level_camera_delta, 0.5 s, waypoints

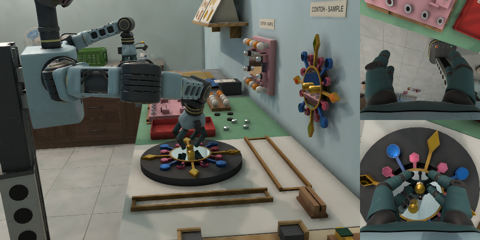R 10 424 1142, -15 91 39, 93 0 37, 31, tips 19 -24 131, 19 24 131, -19 24 131, -19 -24 131. L -243 261 1649, 0 100 0, 34 0 -94, 112, tips 19 66 131, 19 -66 131, -19 -66 131, -19 66 131. Base. Camera 488, -1 29 96, 100 4 0

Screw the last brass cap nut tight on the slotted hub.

R496501498501461501479t500512498i500486497m500488498r500512498 L500500500
